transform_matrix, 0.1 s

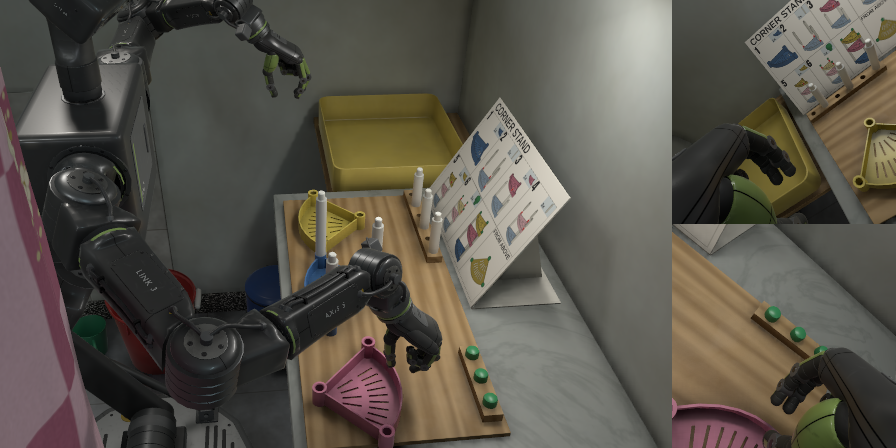R 527 -291 92, -20 0 -98, 98 0 -20, 22, tips 15 28 125, 24 66 125, 6 66 126, -10 40 66, -21 39 59. L 370 349 290, 0 -1 -100, -100 0 0, 35, tips 15 -22 124, 24 -72 126, 6 -72 125, -10 -40 66, -22 -39 59. Base. Camera 300 -1072 957, 11 80 -59, 99 -12 2
right matrix: -0.003 0.980 -0.201 0.527 1.000 0.003 0.000 -0.291 0.000 -0.201 -0.980 0.092; gripper: 0.022; thumb: 0.015 0.028 0.125; index: 0.024 0.066 0.125; middle: 0.006 0.066 0.126; ring: -0.010 0.040 0.066; little: -0.021 0.039 0.059
left matrix: -0.002 -1.000 0.002 0.370 -1.000 0.002 -0.006 0.349 0.006 -0.002 -1.000 0.290; gripper: 0.035; thumb: 0.015 -0.022 0.124; index: 0.024 -0.072 0.126; middle: 0.006 -0.072 0.125; ring: -0.010 -0.040 0.066; little: -0.022 -0.039 0.059
base: 0.000 0.000 0.000

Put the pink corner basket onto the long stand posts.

right matrix: -0.003 0.980 -0.200 0.527 1.000 0.003 -0.001 -0.292 0.000 -0.200 -0.980 0.083; gripper: 0.020; thumb: 0.015 0.030 0.125; index: 0.024 0.065 0.125; middle: 0.006 0.065 0.126
left matrix: -0.002 -1.000 0.003 0.369 -1.000 0.002 -0.005 0.348 0.005 -0.003 -1.000 0.291; little: -0.021 -0.040 0.060
